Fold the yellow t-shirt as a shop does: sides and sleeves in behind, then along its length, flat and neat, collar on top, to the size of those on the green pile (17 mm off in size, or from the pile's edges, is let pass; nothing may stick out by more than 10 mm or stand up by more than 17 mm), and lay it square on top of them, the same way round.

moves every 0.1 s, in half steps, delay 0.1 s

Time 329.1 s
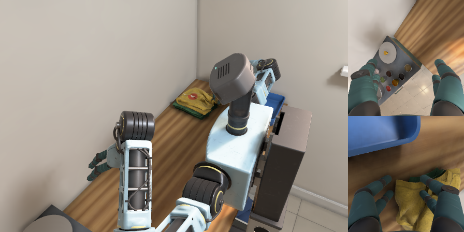C540 R556739570470590468438456435057t518463631i519536631m481537631r481464631e601663522 L454648366461591516592537517112t519566631i519434631m481434631r481567631e479649300

R497508508491478504500
R497506508491476504500m500502501
R495506505493478503500t500503499i500495500m500495500r500505499
R495504503493480503500t500507499i500488499m500488499r500512498
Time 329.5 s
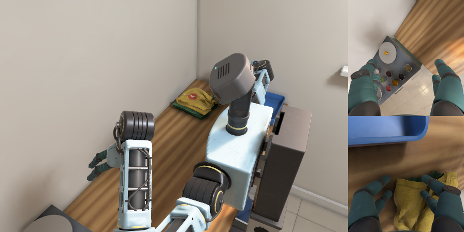C540 R556740572473587459447451431062t518461631i519539631m481540631r481461631e594667526 L454648366461591516592537517112t519566631i519434631m481434631r481567631e479649300

R494504499491486504500t500504500i500493500m500493500r500507500
R496504497491492504500t500515498i500478496m500475496r500521496
R497504495491498506500t500500501i500502501m500496501r500498501
R499504494491502506500i500505501m500497501r500495501
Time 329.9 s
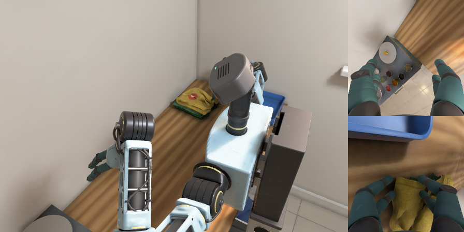C540 R555740572474584452455446429044t518468631i519529630m481536631r481471630e589670528 L454648366461591516592537517112t519566631i519434631m481434631r481567631e479649300

R499504492491506504500t500495501i500509502m500497501r500496501
R499502492493508503500t500498500m500496500
Rr500499500
Ri500501500
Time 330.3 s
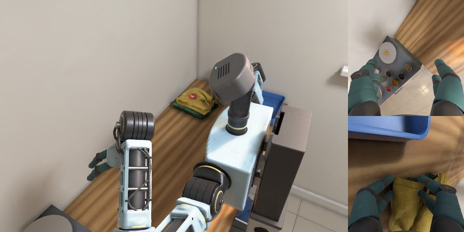C540 R555740571469580449455441433048t518468631i519532631m481534631r481466631e587671528 L454648366461591516592537517112t519566631i519434631m481434631r481567631e479649300

Rm500497501
Rr500501500
hold
Rr500502500
Rt500496500i500504500m500501500r500498500
R500504498505498495500m500502500
R502502500510496492500m500503500r500497500
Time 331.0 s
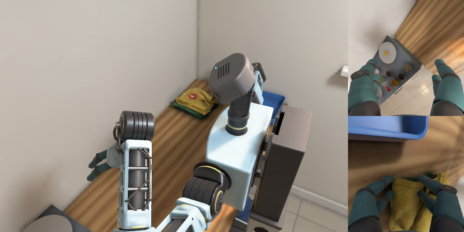C540 R555740571469580449455440434052t518465631i519534631m481533631r481465631e587671528 L454648366461591516592537517112t519566631i519434631m481434631r481567631e479649300

R502502502514494488500t500497500i500504500m500505501r500496500
R501500504516494489500t500497500i500504500m500506501
R501500504516492489500t500496500i500505500m500507501r500496500
R501500504516494491500m500507500
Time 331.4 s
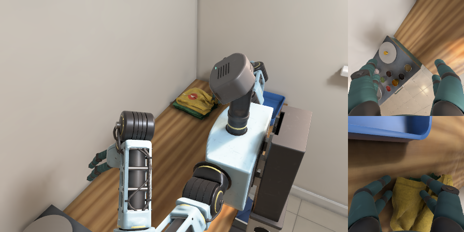C540 R555740572474585454453447429060t518462631i519538631m481539631r481461631e590669528 L454648366461591516592537517112t519566631i519434631m481434631r481567631e479649300

R501500504514494490500t500496500i500504500m500507500r500496500
R503498507514494492500t500496500i500504500m500507500r500496500
R503498505514494492500t500495500i500505500m500507500r500495500
R503498505512494492500t500497500
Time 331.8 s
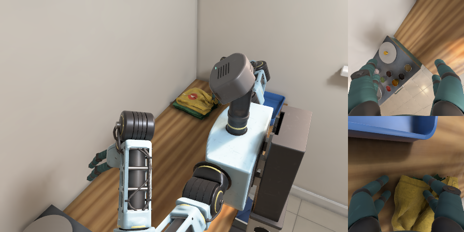C540 R555740573480589460454455423069t518457631i519542631m481546631r481457631e592668527 L454648366461591516592537517112t519566631i519434631m481434631r481567631e479649300

R503498505512496492500
R503498505511496494500
Rm500499500
R502500500505498497500
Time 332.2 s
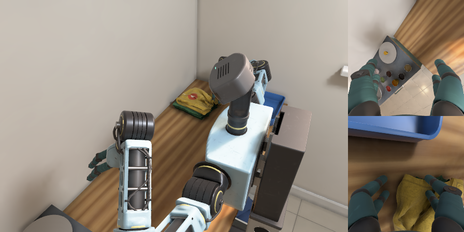C540 R556739574484592465454462420074t518455631i519545631m481551631r481455631e593667526 L454648366461591516592537517112t519566631i519434631m481434631r481567631e479649300

R500500500m500496500
Rm500495500
Rm500493500
Rm500492501
Rm500492501
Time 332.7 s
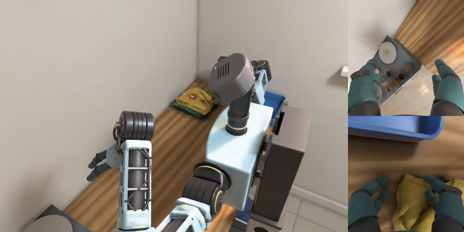C540 R556739574486593466455463419074t518455631i519545631m481550630r481455631e594667526 L454648366461591516592537517112t519566631i519434631m481434631r481567631e479649300

R500502498m500491501
R499502496m500491501
R497502493m500490501
R496502491
R496502489m500491501
R494504489
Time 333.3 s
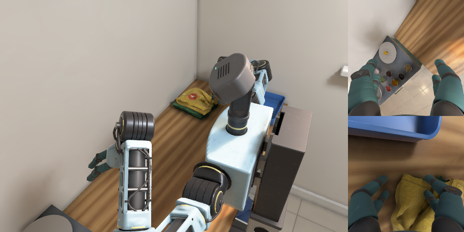C540 R555739573485593466455463419074t518455631i519545631m481546631r481455631e594666526 L454648366461591516592537517112t519566631i519434631m481434631r481567631e479649300

R500500500500500500500
R502504502
hold
R502504500m500496501
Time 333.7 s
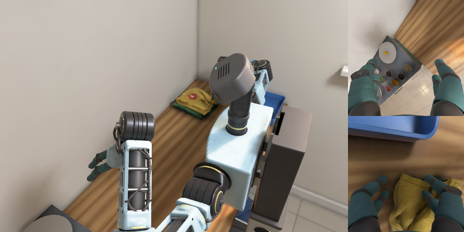C540 R555739573485593466455463419074t518455631i519545631m481543631r481455631e594666526 L454648366461591516592537517112t519566631i519434631m481434631r481567631e479649300

hold
Rm500496501
hold
R502506502503500496500m500497501
R505506505m500497500
R506506509
R508506512
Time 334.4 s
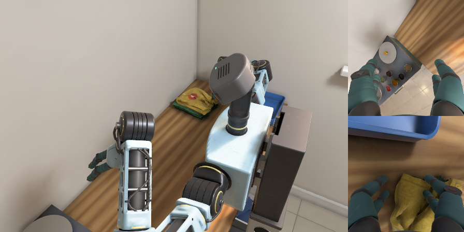C540 R555739573485593466455463419074t518455631i519545631m481546631r481455631e594666526 L454648366461591516592537517112t519566631i519434631m481434631r481567631e479649300

R510504514
R511504516m500492501
R511504516m500491501
R513502517m500490501
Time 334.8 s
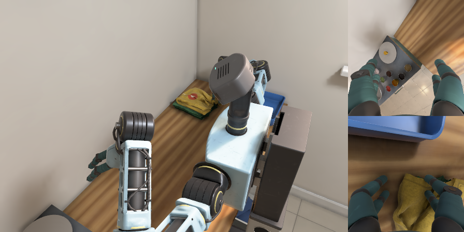C540 R556739576486593466455463419074t518455631i519545631m481549631r481455631e593667526 L454648366461591516592536517112t519566631i519434631m481434631r481567631e479649300

R513502519m500489501
R513504519m500488501
R511504518
R511504516m500487501
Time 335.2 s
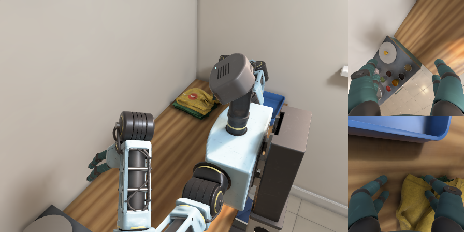C540 R558739578486593466455463419074t518455631i519545631m481549631r481455631e590668527 L454648366461591516592537517112t519566631i519434631m481434631r481567631e479649300

R509504516
R510504514m500486501
R508498512502504498500m500486500
R506492509505506497500m500485500
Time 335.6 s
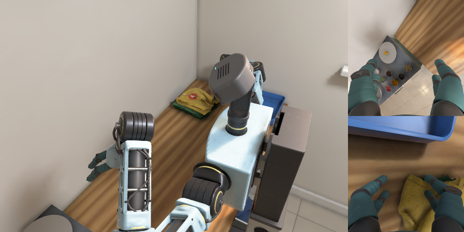C540 R559739581485593466455463419074t518455631i519545631m481548631r481455631e587670528 L454648366461591516592536517112t519566631i519434631m481434631r481567631e479649300

R505484507509510494500
R503478505509512494500t500501500r500501500
R502472502511514494500t500503500i500496500m500495500r500505500
R502470500511514494500t500510499i500486499m500492499r500514499
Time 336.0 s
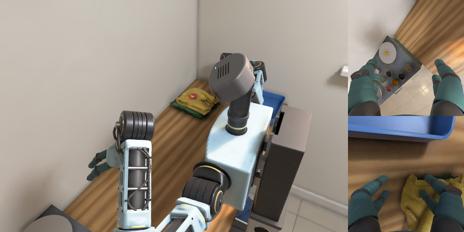C540 R560737582486594470450467420074t518455631i519545631m481536631r481455631e590668528 L454648366461591516592537517112t519566631i519434631m481434631r481567631e479649300

R502470500512514492500t500503500i500496500m500506500r500504500
R502472502512514492500t500506500i500492500m500490499r500508500
R502476502510520492500t500500501i500501500m500506500r500499500
R502478502508528491500t500501500i500499500m500502500r500501500
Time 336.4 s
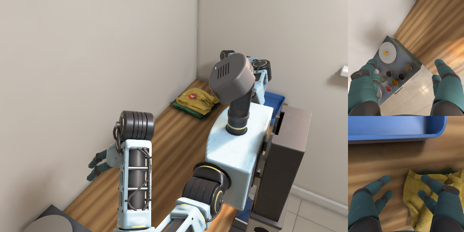C540 R560733583488597477443475422061t518461631i519538631m481534631r481463631e594665526 L454648366461591516592537517112t519566631i519434631m481434631r481567631e479649300

R500480502506536491500t500502500i500499500
R500480502506542489500t500501500m500499500r500501500
R500482502506546489500t500504499i500493499m500493499r500507499
R500482502506546489500t500515497i500477495m500476495r500524495
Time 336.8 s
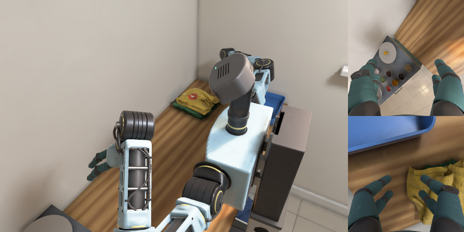C540 R560729584490598483428482434057t518463631i519537631m481535631r481463631e597664524 L454648366461591516592537517112t519566631i519434631m481434631r481567631e479649300

R500486502504538491500t500507499i500490499m500490499r500510499
Rt500499501i500504501m500505501r500496501
Ri500511502
hold
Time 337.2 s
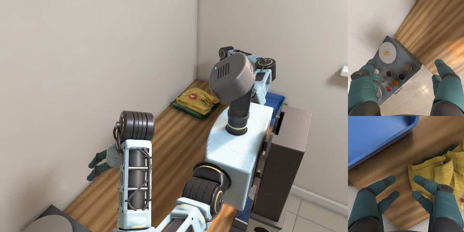C540 R560727585493599488413488451037t518471630i519525630m481523629r481476630e598663524 L454648366461591516592537517112t519566631i519434631m481434631r481567631e479649300

hold
hold
R500494500503516496500t500501500i500498500m500498500r500502500
R500490502505532493500t500507499i500490499m500490499r500510499
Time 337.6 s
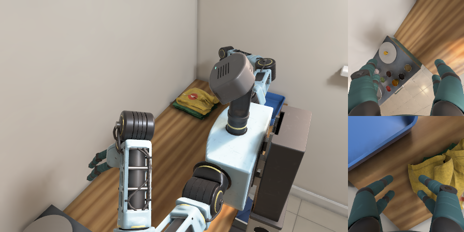C540 R560727585493599488413488452050t518467631i519533631m481533631r481467631e598663524 L454648366461591516592537517112t519566631i519434631m481434631r481567631e479649300

R498488502506544489500t500504500i500496500m500496500r500504500
R498490502506546489500t500510498i500486497m500486497r500515497
R498494500504546491500t500502500i500499500m500499500r500501500
R500498500503546492500t500508498i500487497m500487497r500513497
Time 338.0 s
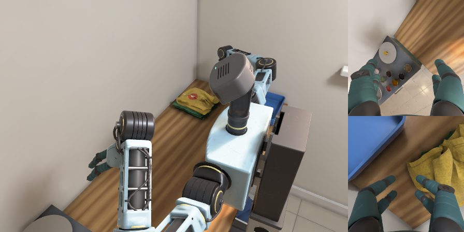C540 R560726585496600492404494472038t518472631i519526631m481526631r481474631e599662523 L454648366461591516592537517112t519566631i519434631m481434631r481567631e479649300

R500502500503544494500t500499501i500501501m500502501r500499501
R500504502505544495500t500507499i500489498m500489498r500512498
R500506502505542497500t500501502i500503502m500503502r500497502
R498508500503540496500t500508498i500489497m500489497r500512497
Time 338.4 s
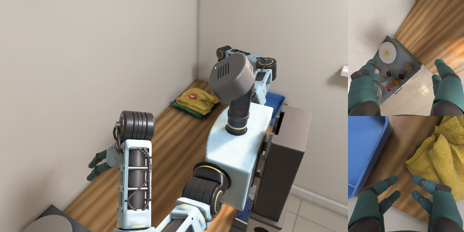C540 R559726586499600495400498498027t518477630i519520630m481520630r481481630e599662523 L454648366461591516592537517112t519566631i519434631m481434631r481567631e479649300

R500510500502538498500t500499501i500505502m500505502r500494502
R500512500502538498500r500495501
R500514500502536498500t500496501i500507502m500507502
R500516498503534496500
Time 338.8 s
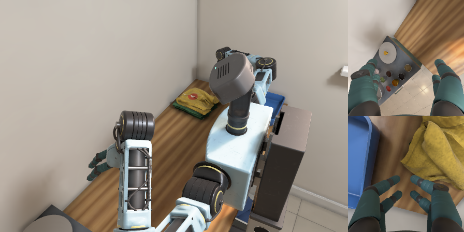C540 R559728586499600497402500521022t518480631i519518630m481518630r481482630e599662523 L454648366461591516592537517112t519566631i519434631m481434631r481567631e479649300

R500516498503532496500
R500516498503530496500
R500516498502528498500
R500516498502526498500
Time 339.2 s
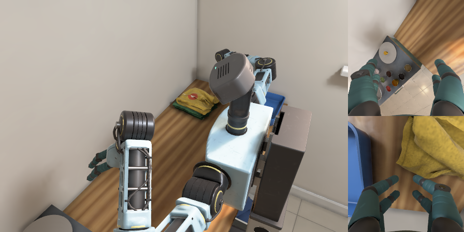C540 R559731587501600498408501540027t518478631i519522631m481522631r481478631e598662524 L454648366461591516592537517112t519566631i519434631m481434631r481567631e479649300

hold
hold
R500500498500502500500
hold
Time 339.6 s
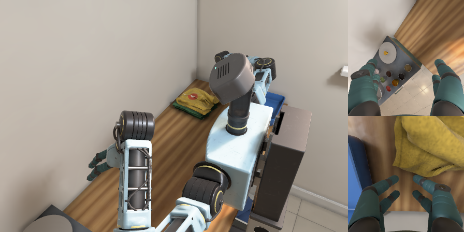C540 R559733587501600499413502550028t518478631i519522631m481522631r481478631e598662524 L454648366461591516592537517112t519566631i519434631m481434631r481567631e479649300

hold
R500498498500502500500i500499500m500499500r500501500
R500500498500506500500t500505499i500491498m500491498r500508498
R501504496502512500500t501500500i500499500m500499500r500501500
R501508496502516500500t500507498i500489497m500489497r500511497
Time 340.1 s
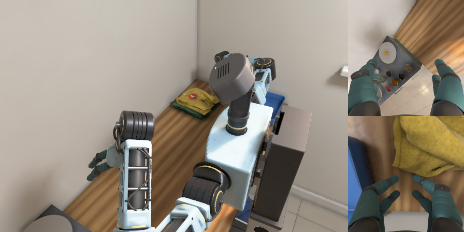C540 R559733587501600499414502551025t518479631i519520631m481520631r481480631e598663524 L454648366461591516592537517112t519566631i519434631m481434631r481567631e479649300

R501510494502520502500t500499501i500503501m500503501r500498501
R501510494502522502500r500497501
R501512494502524502500
R501512496502524500500
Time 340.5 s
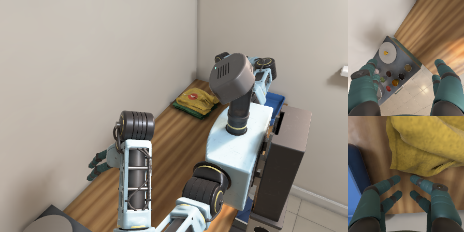C540 R559735586501600499420501560020t519481631i519517631m481517630r481483630e598662524 L454648366461591516592537517112t519566631i519434631m481434631r481567631e479649300

R501512496500524500500
R499512496500520500500
R499512496500518502500
R499512496502514500500
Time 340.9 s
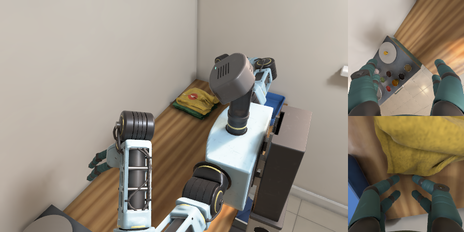C540 R559737586500600500429501571024t519480631i519520631m481520631r481480631e598662524 L454648366461591516592537517112t519566631i519434631m481434631r481567631e479649300

R501512496502510500500
R501512496500508500500
R501512496500506500500
R499514496500506500500
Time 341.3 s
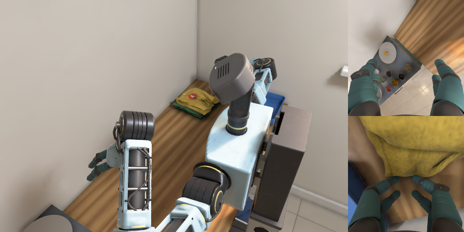C540 R558740585500600500434500575024t519480631i519520631m481520631r481480631e598663524 L454648366461591516592537517112t519566631i519434631m481434631r481567631e479649300

R499512496500506500500
R501512496500506500500
R501508496
R500506498
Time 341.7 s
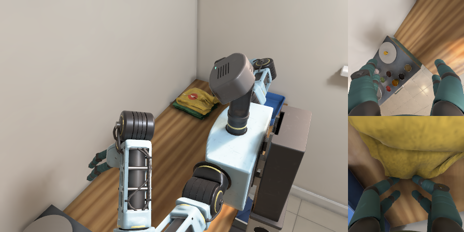C540 R558742585500600500437500578024t519480631i519520631m481520631r481480631e598663524 L454648366461591516592537517112t519566631i519434631m481434631r481567631e479649300

R500504498
R502504498
R502504498
R500504498
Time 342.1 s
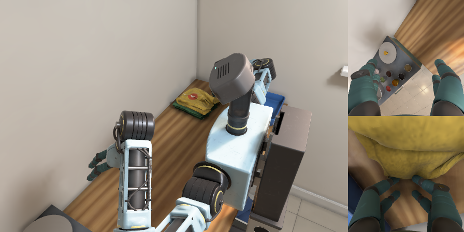C540 R558743585500600500438500578024t519480631i519520631m481520631r481480631e597663524 L454648366461591516592537517112t519566631i519434631m481434631r481567631e479649300

R500504498
R500504498
R502504498
R502504498
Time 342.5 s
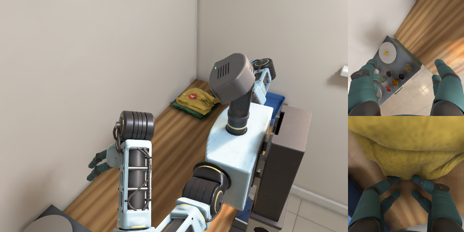C540 R558744585500600500438500578024t519480631i519520631m481520631r481480631e597664524 L454648366461591516592537517112t519566631i519434631m481434631r481567631e479649300

R500506498
R500506498
R502500500
Rt500499500
R500500500
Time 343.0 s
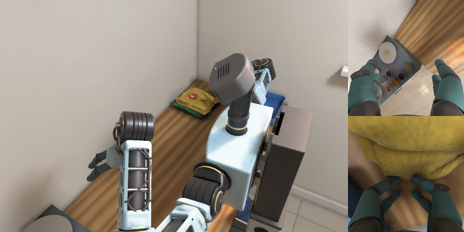C540 R558745585500600500438500578024t519480631i519520631m481520631r481480631e597664524 L454648366461591516592537517112t519566631i519434631m481434631r481567631e479649300

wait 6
R502502498
Rt500502501i500498500m500498500r500502500
Rt500506498i500490497m500490497r500510497
Rt500514495i500478491m500478491r500522491
